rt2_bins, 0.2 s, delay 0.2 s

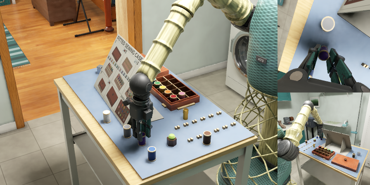R 879 -29 65, 0 -1 -100, -100 -3 0, 30. Base. Camera 1631 1027 1032, -49 -70 -51, -81 59 -3

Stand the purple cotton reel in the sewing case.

0 113 127 140 128 128 127 195 128 128 128
